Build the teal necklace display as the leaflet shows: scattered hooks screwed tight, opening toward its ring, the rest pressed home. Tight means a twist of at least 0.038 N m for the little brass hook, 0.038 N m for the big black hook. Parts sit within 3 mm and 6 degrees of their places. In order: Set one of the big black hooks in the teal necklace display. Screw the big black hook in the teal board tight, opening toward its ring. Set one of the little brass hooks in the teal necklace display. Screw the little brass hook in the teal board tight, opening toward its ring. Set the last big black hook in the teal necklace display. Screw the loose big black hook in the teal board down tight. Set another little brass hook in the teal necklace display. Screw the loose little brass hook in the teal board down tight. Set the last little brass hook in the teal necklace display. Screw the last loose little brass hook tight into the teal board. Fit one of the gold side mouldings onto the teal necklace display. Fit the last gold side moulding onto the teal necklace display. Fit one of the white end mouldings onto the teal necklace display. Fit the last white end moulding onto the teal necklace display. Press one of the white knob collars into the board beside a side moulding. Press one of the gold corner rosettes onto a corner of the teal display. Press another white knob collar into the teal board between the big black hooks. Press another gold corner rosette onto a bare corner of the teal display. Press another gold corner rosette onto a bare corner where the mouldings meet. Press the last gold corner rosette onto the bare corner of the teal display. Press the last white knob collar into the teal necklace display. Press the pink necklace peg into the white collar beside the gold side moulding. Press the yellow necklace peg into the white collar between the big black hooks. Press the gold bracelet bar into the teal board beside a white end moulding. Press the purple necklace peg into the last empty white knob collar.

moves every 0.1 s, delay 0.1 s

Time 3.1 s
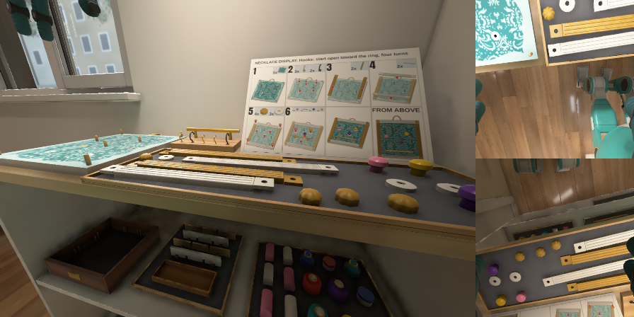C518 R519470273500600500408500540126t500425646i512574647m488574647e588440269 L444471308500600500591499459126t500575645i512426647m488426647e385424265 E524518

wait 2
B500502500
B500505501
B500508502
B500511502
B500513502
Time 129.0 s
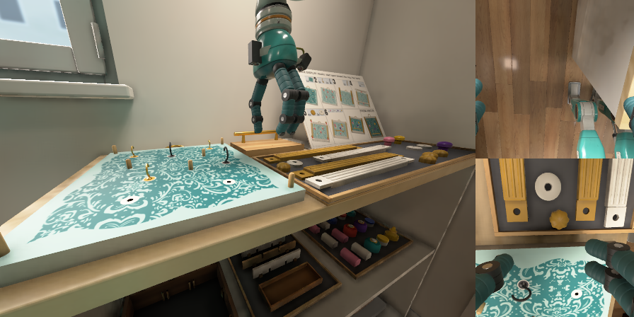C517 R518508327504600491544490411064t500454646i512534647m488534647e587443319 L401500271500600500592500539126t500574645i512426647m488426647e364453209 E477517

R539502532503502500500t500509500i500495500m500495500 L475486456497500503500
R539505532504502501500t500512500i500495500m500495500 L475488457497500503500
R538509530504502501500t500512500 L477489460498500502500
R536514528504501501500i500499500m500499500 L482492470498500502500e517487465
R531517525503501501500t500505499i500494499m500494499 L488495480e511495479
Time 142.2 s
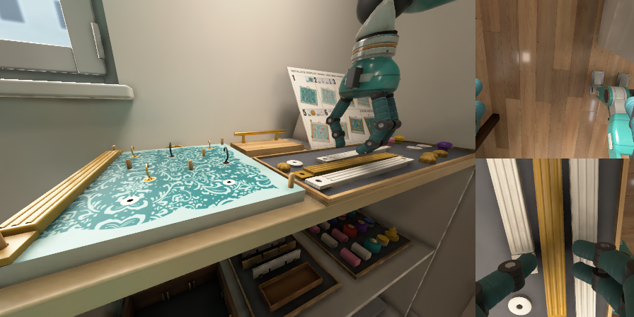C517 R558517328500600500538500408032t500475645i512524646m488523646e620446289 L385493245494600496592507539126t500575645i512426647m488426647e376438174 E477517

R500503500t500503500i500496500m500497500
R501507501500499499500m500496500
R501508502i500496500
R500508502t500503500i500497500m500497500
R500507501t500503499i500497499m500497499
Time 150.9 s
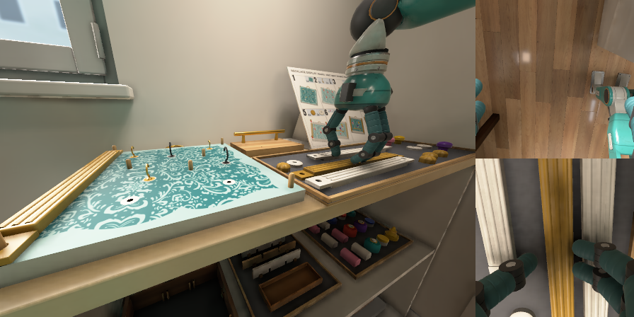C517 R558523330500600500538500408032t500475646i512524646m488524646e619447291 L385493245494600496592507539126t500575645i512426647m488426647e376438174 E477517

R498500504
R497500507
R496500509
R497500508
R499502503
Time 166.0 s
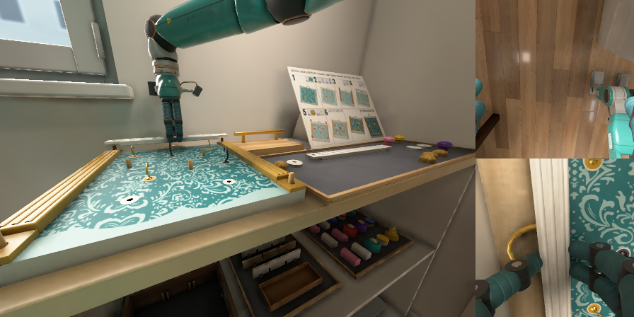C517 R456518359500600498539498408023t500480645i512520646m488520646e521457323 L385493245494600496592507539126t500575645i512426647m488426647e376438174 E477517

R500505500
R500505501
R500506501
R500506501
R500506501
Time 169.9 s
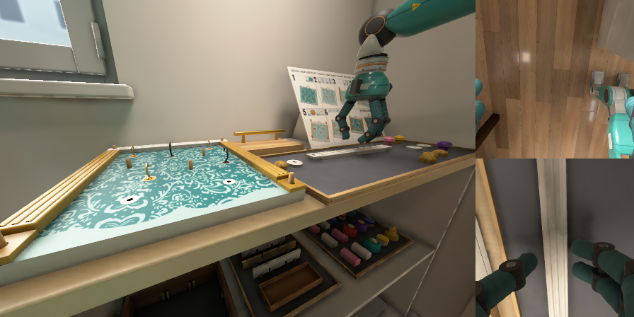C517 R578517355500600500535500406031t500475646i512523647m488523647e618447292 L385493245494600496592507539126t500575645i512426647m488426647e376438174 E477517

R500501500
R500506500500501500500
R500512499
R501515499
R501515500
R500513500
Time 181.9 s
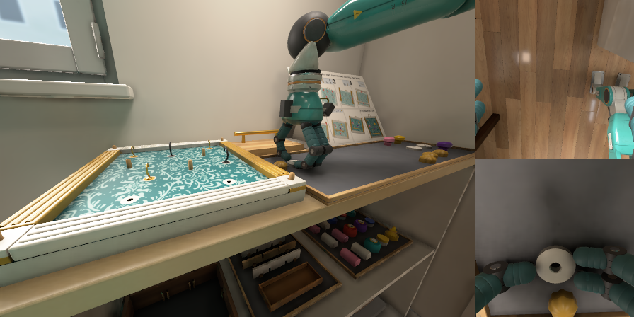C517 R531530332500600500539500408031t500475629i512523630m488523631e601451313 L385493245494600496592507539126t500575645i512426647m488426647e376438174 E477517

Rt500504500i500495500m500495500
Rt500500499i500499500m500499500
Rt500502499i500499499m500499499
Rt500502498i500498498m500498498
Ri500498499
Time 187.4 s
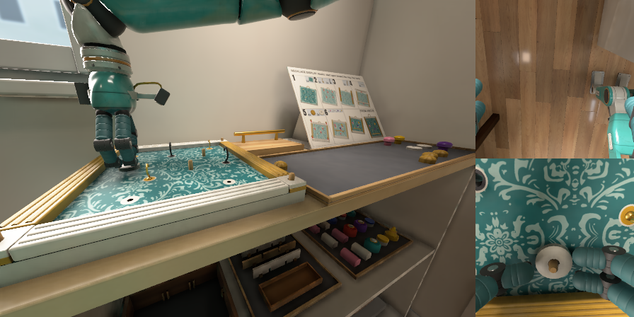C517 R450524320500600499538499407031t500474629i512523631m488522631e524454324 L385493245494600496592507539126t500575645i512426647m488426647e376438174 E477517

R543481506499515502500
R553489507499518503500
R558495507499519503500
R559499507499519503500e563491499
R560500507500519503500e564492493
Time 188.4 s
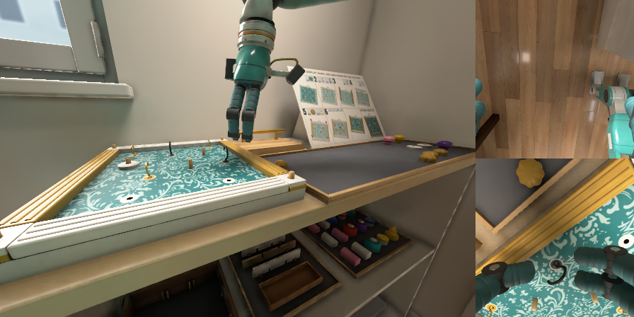C517 R502515326489599502478500402032t500475630i512523631m488524631e586446320 L385492245494600496592507539126t500575645i512426647m488426647e376438174 E477517

R559499507501519502500
R559500506501518502500
R559500507502519502500
R559500507502519502500
R558500507502518502500
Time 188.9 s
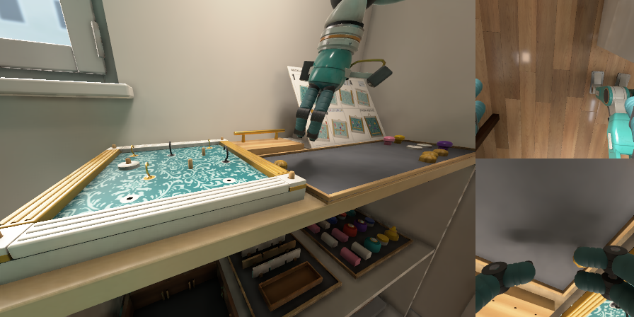C517 R538514330485598510442500418032t500475630i512523631m488524631e616446296 L385492245494600496592507539126t500575645i512426647m488426647e376438174 E477517

R559500506502518501500
R559500506502519501500e521501451
R559500506502519501500e517504454
R558500507503518502500e512503456
R558500507503518501500e507501462
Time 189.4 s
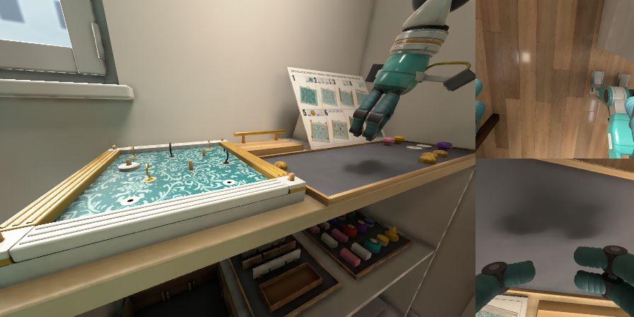C517 R567515333486597518420500440032t500475630i512523631m488524631e629447268 L385493245494600496592507539126t500575645i512426647m488426647e376438174 E477517

R558501507503519501500e505501466
R556505506503519501500e503501473
R550509505503517500500e501500481
R541512504503514500500e500500488
R529512503502511499500e500501493
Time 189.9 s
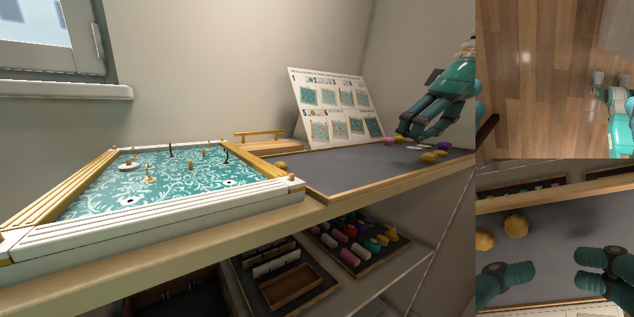C517 R601517337492596528403500474032t500475630i512523631m488524631e631448251 L385493245494600496592507539126t500575645i512426647m488426647e376438174 E477517

R518509502501507499500
R508505501501503500500
hold
hold
hold
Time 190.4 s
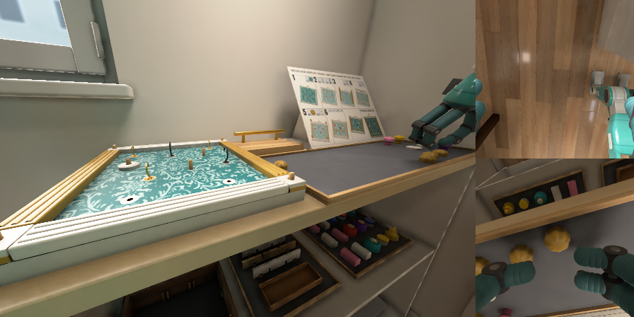C517 R610521337496595531401500486032t500475630i512523631m488524631e631447249 L385492245494600496592507539126t500575645i512426647m488426647e376438174 E477517

R498505499
R497511498500501500500
R497515499
R499516499
R500513500
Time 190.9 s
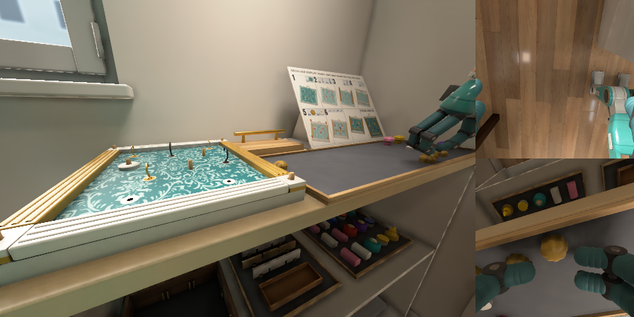C517 R609525337496595531401500487032t500475630i512523631m488524631e631447250 L385492245494600496592507539126t500575645i512426647m488426647e376438174 E477517

R500509500
R500505500
hold
hold
Rt500505500i500496500m500496500
Rt500508500i500492500m500492500
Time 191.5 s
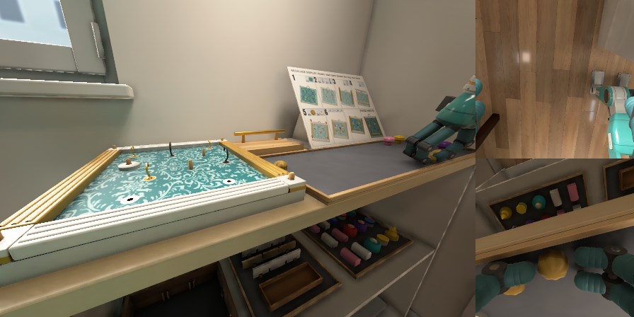C517 R609529337496595531401500487032t500475630i512523630m488524631e631447251 L385493245494600496592507539126t500575645i512426647m488426647e376438174 E477517

Rt500503499i500498499m500497499
Rt500506497i500495498m500495498
Rt500509495i500493496m500492496
Rt500510495i500492496
Rt500498501i500500501m500500501
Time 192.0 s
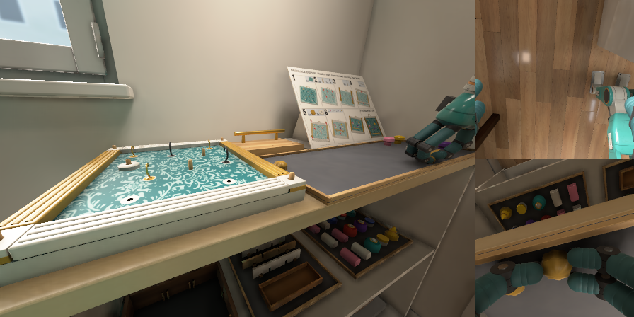C517 R609529337496595531401500487019t500482628i512518629m488518630e631447251 L385493245494600496592507539126t500575645i512426647m488426647e376438174 E477517

Rt500502499i500497500m500496499
Rt500506497i500493498m500493497
Rt500508495i500492496m500492496
Rt500510495i500491496m500490496
hold
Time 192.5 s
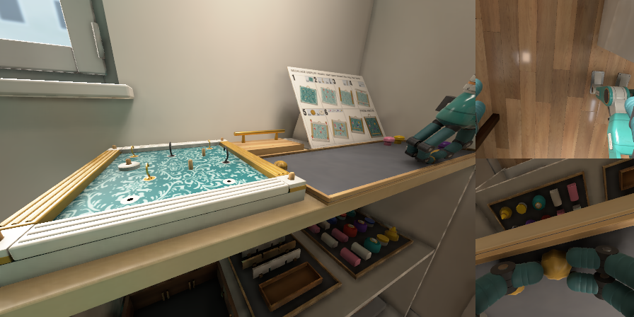C517 R609529337496595531401500487018t500482628i512517630m488517630e631447251 L385493245494600496592507539126t500575645i512426647m488426647e376438174 E477517

hold
R500493500
R498484500i500491496e501503495
R486476500500499500500
R471471500500498500500
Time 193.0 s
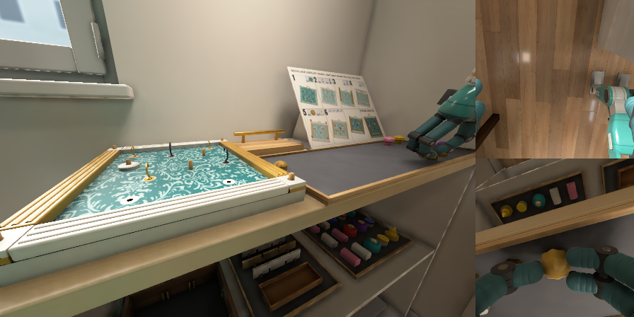C517 R608524337496595531401500486018t500482629i512517630m488517631e631447250 L385493245494600496592507539126t500575645i512426647m488426647e376438174 E477517

R456473501499498500500
R445478501499498500500e498499524
R439487501500497500500e497501532
R437494501500497500500e494499540
R437498501500497500500e490498547
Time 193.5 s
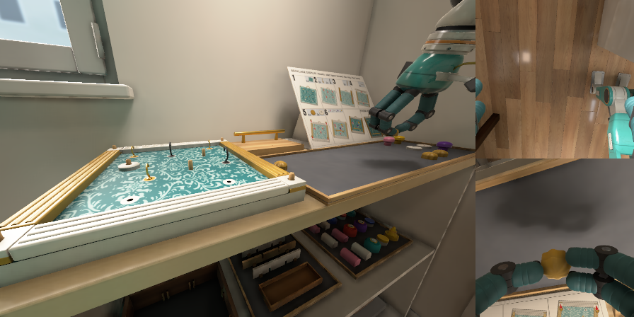C517 R584513337495595531402501482018t500482629i512517630m488517631e630446259 L385493245494600496592507539126t500575645i512426647m488426647e376438174 E477517

R436500501500497501500e485499552
R436500501500497501500
R437501501500497500500
R437500501500498501500
R437500501500498501500
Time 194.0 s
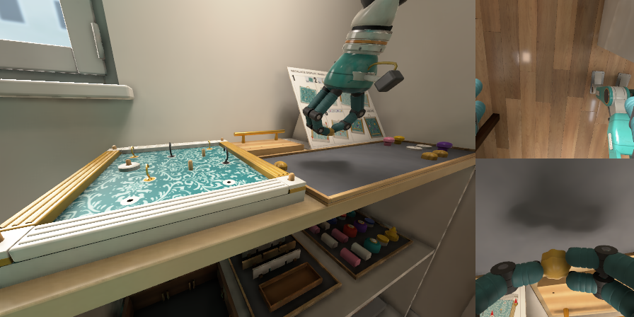C517 R546513338494595530403501476018t500482629i512517630m488517631e620446289 L385493245494600496592507539126t500575645i512426647m488426647e376438174 E477517

R437500500500497501500
R437500500500497501500e447501546
R437500501500497500500e444497540
R438500501500497500500e442500534
R447500500500497500500e452513527
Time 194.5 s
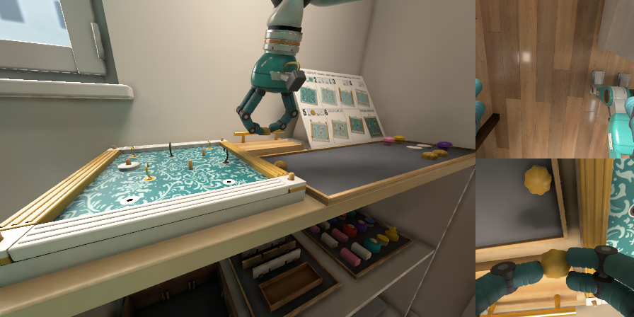C517 R511513339492595530404501472018t500482629i512517630m488517631e593447316 L385493245494600496592507539126t500575645i512426647m488426647e376438174 E477517

R457500500e462532523
R462501500500499501500e465538518 Le500500499
R455501500500498501500e456528514
R444499501501497501500e445517511
R438500500501497500500e439507506
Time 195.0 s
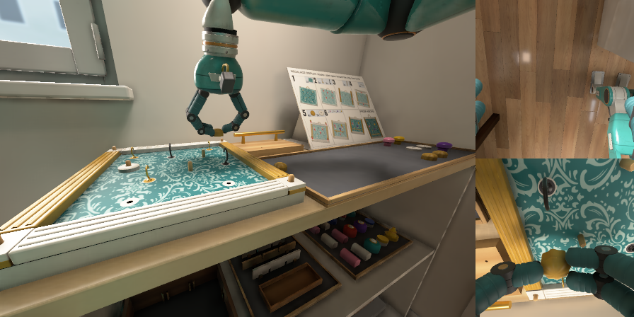C517 R487512339490595529406500466018t500482629i512517630m488517631e571459330 L389492243494600496591507541126t500575645i512426647m488426647e381437172 E477517

R437501500500497500500
R436498501501497501500
R437502500501497501500
R441502500
R448504501500498501500
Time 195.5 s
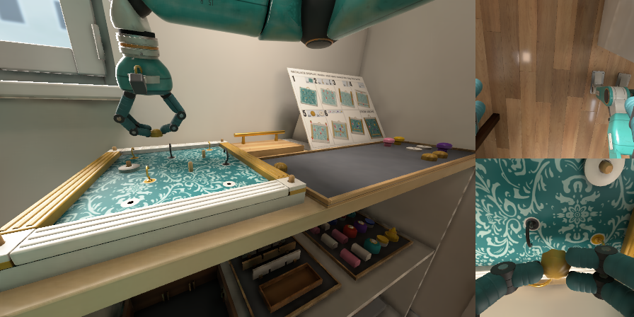C517 R456513339489595528408500462018t500482629i512517630m488517631e537462329 L389492243494600495591507541126t500575645i512426647m488426647e381437172 E477517

R460505501501498501500
R475506501501498500500
R487504501
R496502501
hold
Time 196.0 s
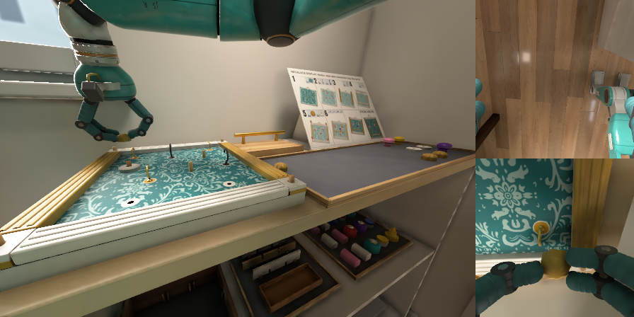C517 R437516339488595528409501459018t500482629i512517630m488517631e519464323 L389492243494600496591507541126t500575645i512426647m488426647e381437172 E477517

R501500501500500501500
Rt500511493
R496501502t500517489i500487493m500486492
R489503505i500486493m500485492
R482504509t500519488i500485492m500484491
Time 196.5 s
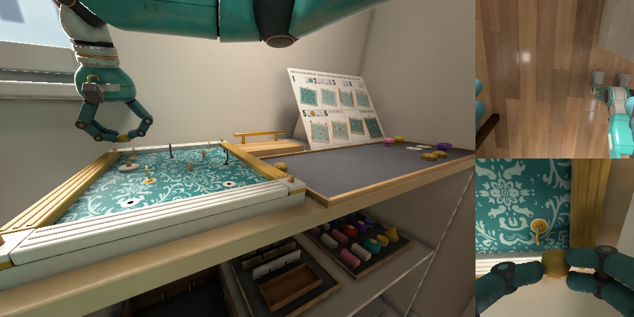C517 R436516340487595528409500459018t500482629i512517630m488517630e519464323 L389492243494600496591507541126t500575645i512426647m488426647e381437172 E477517

R477504512500500501500
R479507511t500518488m500484492
R486509507
R493510504
R497509502
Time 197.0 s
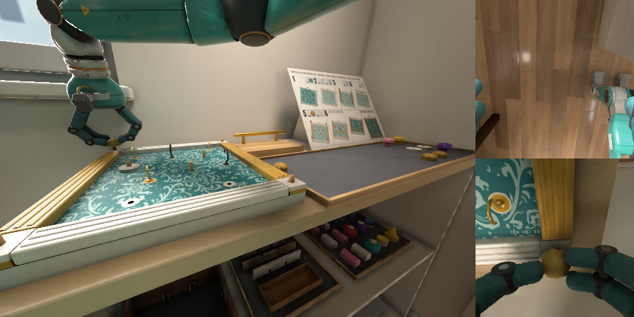C517 R427519344487595528409499459018t500482629i512517630m488517631e508466316 L389492243494600496591507541126t500575645i512426647m488426647e381437172 E477517

R500509500
R500511500
R500511500
R500515500500500500500
R500516500
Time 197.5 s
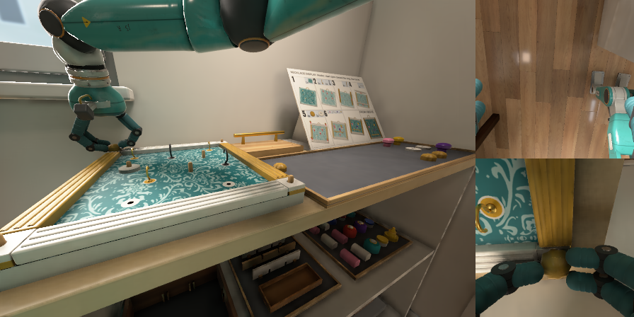C517 R426523345486595529409499459018t500482629i512517630m488517631e508468316 L389492243494600496591507541126t500575645i512426647m488426647e381437172 E477517

hold
R500512500
R500507500
R500504500
R500502500
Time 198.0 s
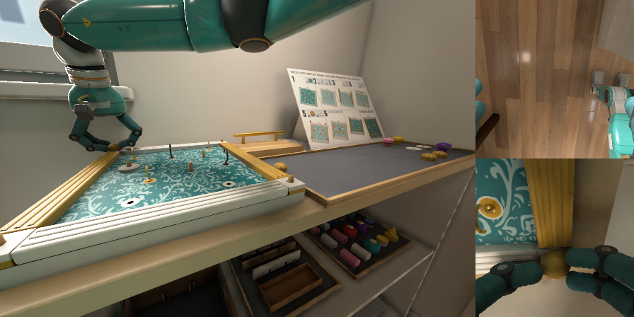C517 R426523345486595529409499459018t500482628i512517630m488517631e508468316 L389492243494600496591507541126t500575645i512426647m488426647e381437172 E477517

R500501501
hold
hold
R500500500
R500498500
hold
Rt500518489i500484491m500483490
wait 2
Rt500509495i500491496m500491496
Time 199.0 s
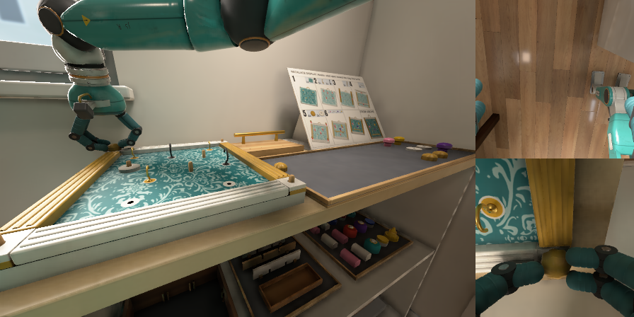C517 R426522344486595528409499459018t500482629i512517631m488517632e508467316 L389492243494600496591507541126t500575645i512426647m488426647e381437172 E477517

Rt500500499i500499500m500499500
Rt500498500i500502500m500502500
Rt500497500i500503500m500503500
Rt500496500i500505500m500505500
R500501500t500494500i500506500m500507499
Rm500505499
hold
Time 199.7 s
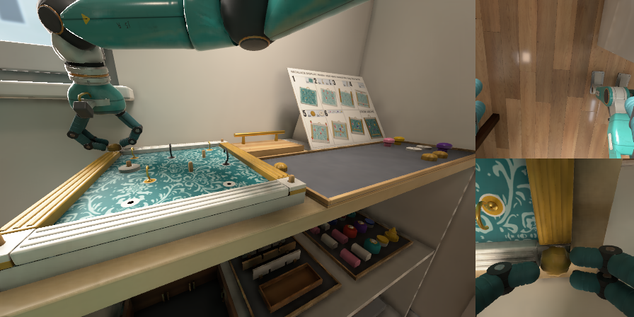C517 R426522345486595529409499459024t500479629i512520631m488520632e508467316 L389492243494600496591507541126t500575645i512426647m488426647e381437172 E477517

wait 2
R500500500
R500499500
R500494500
R501486500
R512482501499499500500
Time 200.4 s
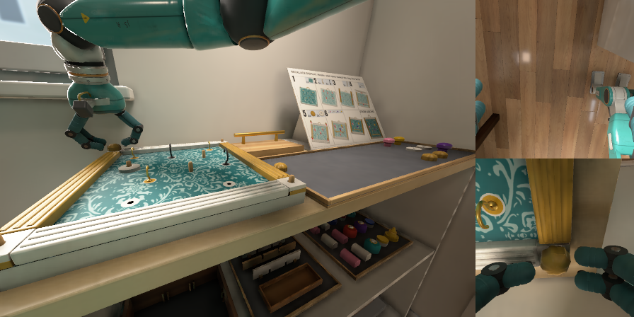C517 R426521345486595528409499459032t500475629i512524631m488524631e508467316 L389492243494600496591507541126t500575645i512426647m488426647e381437172 E477517

R530483504498498499500
R547488507498496499500t500496501i500504500m500504500
R559494507498495499500
R565499507497496498500
R565500508497496498500t500498500e564498517
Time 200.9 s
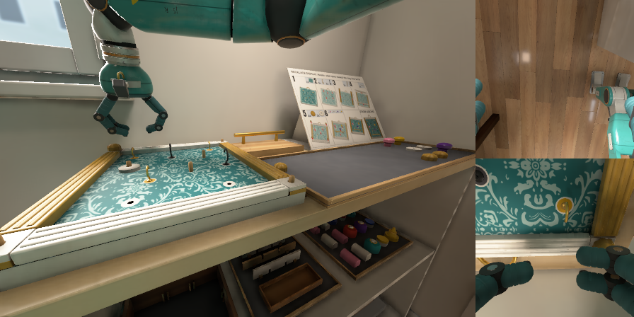C517 R444513347485596526411499454037t500473630i512526631m488526631e528464326 L389492243494600496591507541126t500575645i512426647m488426647e381437172 E477517

R566500508497495498500e565496511
R566501508497495498500
R565500508497496498500
R565501508497496497500
R565500508497495498500
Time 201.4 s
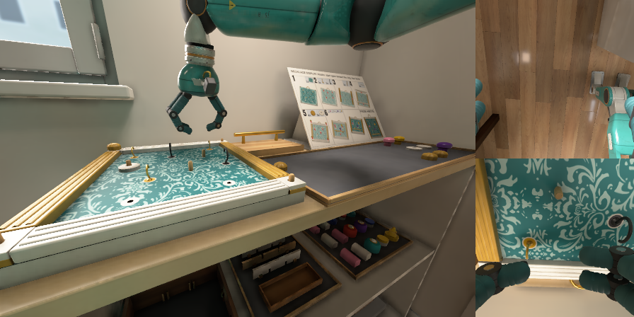C517 R479514351487597521414499449040t500471630i512528631m488528631e561464330 L385493245494600496592507539126t500575645i512426647m488426647e376438174 E477517

R565500508497495498500
R565500508497496498500
R564500507497496497500
R565500507497495497500e546487474 Le500501500
R566500508498495498500e544485470
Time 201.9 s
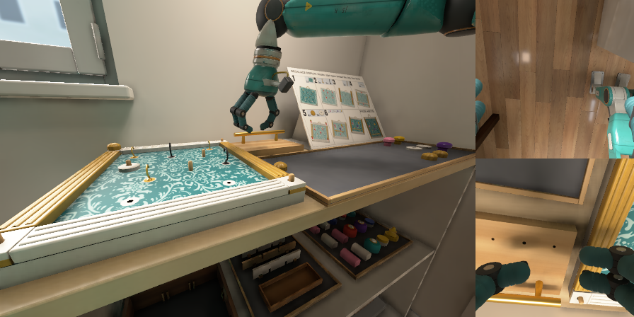C517 R514514355488598515419499442040t500471630i512528631m488528631e591461320 L385493245494600496592507539126t500575645i512426647m488426647e376438174 E477517

R565500508498496498500e539487469
R564500508497496498500e532487470
R565500508497495497500
R565500508498495497500
R564500507498495498500
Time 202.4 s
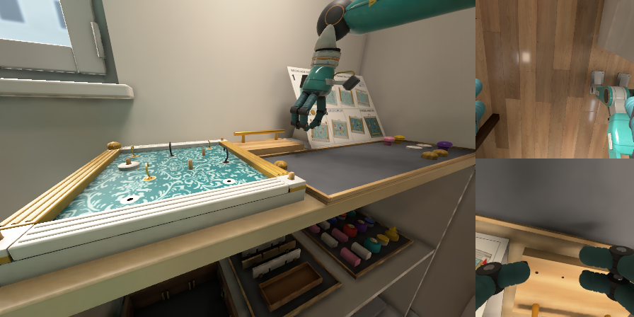C517 R550514359491599509424499435040t500471630i512528631m488528631e611453303 L385493245494600496592507539126t500575645i512426647m488426647e376438174 E477517

R565500507498496498500
R564500508498496497500
R564500508498495497500
R565500507498495497500
R565500507498495497500
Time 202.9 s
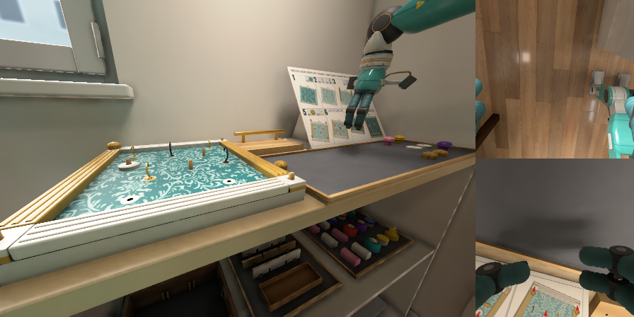C517 R586514363494600505430499428040t500471630i512528631m488528631e619447292 L385492245494600496592507539126t500575645i512426647m488426647e376438174 E477517

R565501507498495497500
R564503508499495497500
R561507507499496498500
R554512506499496498500
R541515505499496497500
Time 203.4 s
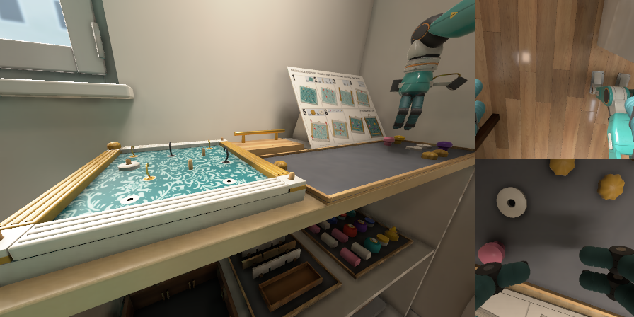C517 R618515366497600502436499423040t500471630i512528631m488528631e619448291 L385492245494600496592507539126t500575645i512426647m488426647e376438174 E477517

R528514504
R515509502500499498500
R506504500
hold
R499500500500500500500
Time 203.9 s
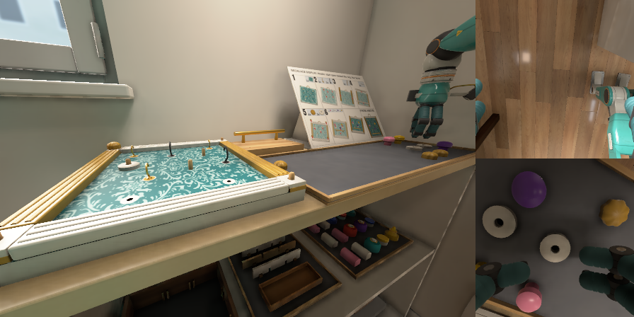C517 R635521368500600500440500420040t500471630i512528631m488528631e618453295 L385492245494600496592507539126t500575645i512426647m488426647e376438174 E477517

hold
R499503501
R500509500
R500515500
R499517500
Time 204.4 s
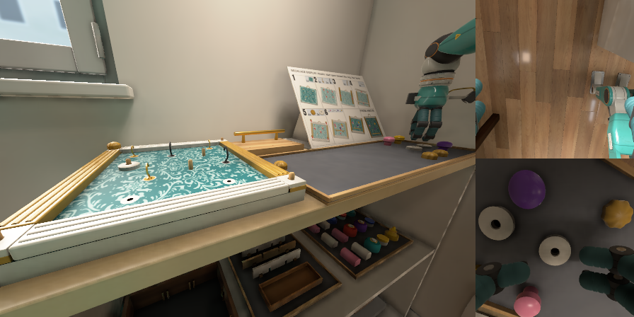C517 R635524368500600500440500420040t500471630i512528631m488528631e618453296 L385492245494600496592507539126t500575645i512426647m488426647e376438174 E477517

R499516500
R500512500
R500508500
hold
hold
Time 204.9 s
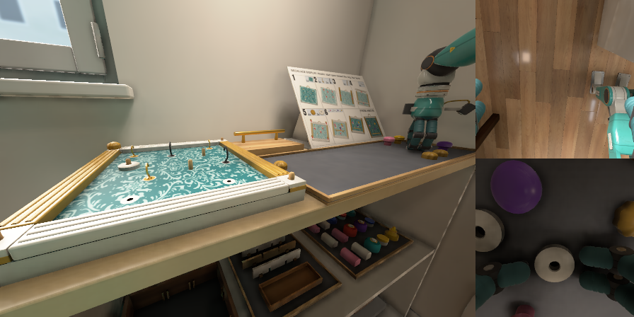C517 R635530368500600500440500420040t500471630i512528631m488528631e617456297 L385492245494600496592507539126t500575645i512426647m488426647e376438174 E477517

Rt500506500i500495500m500495500
Ri500489500m500489500
Ri500495500m500493500
Rt500503500i500494500m500495500
Rt500497499i500499499m500500499
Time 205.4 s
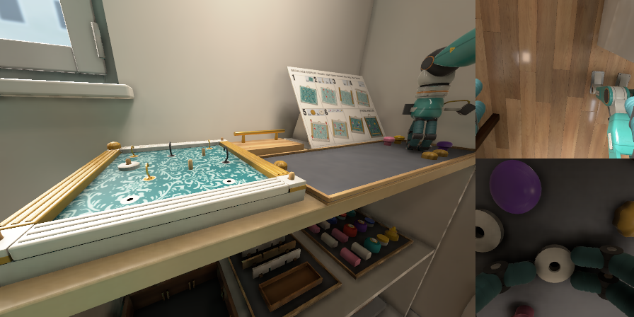C517 R635530368500600500440500420028t500476630i512521631m488521631e617456297 L385492245494600496592507539126t500575645i512426647m488426647e376438174 E477517

Rt500499499i500497499m500498499
Rt500500498i500497498
Rt500504499i500496499m500496499
Ri500496499
hold
Rt500504499i500495499m500496499
R500500500
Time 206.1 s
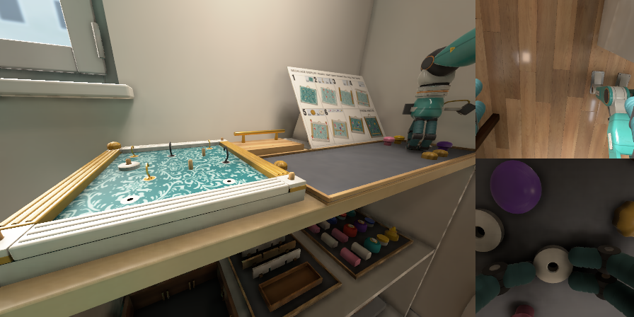C517 R635530368500600500440500420026t500476629i512519631m488518630e618455297 L385492245494600496592507539126t500575645i512426647m488426647e376438174 E477517

R500493500
R498485499
R487477497i500496498
R473473495
R457477492
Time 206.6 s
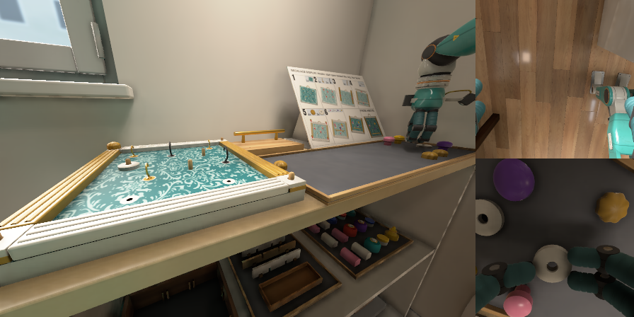C517 R632524367500600500440500420026t500475629i512518631m488518631e618453295 L385492245494600496592507539126t500575645i512426647m488426647e376438174 E477517

R446484490
R440492489
R439497489t500505498
R439499488t500504498
R439500488
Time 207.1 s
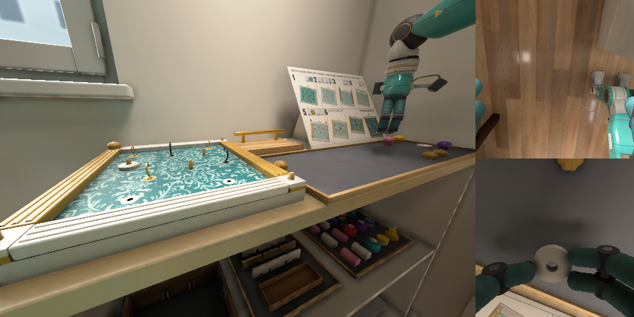C517 R600516361501600500440501420026t500475630i512518631m488518631e620446290 L385492245494600496592507539126t500575645i512426647m488426647e376438174 E477517

R439501489
R438501489e491509517
R439500489e488508520
R438499489
R439501488
